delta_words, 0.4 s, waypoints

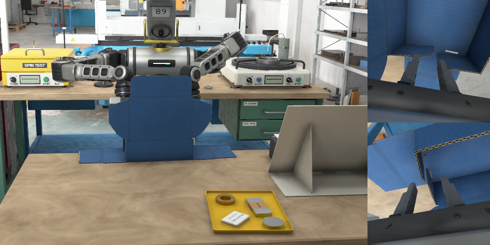R -199 497 1722, 7 91 -41, 99 0 16, 46. L 31 500 1735, 1 99 -12, -10 12 99, 34. Base. Camera 1433, 1 26 97, 100 -2 0

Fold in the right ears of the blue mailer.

R right 2 down 53 near 23 tipaway 0 L right 1 down 16 away 3 tipaway 1 open 2
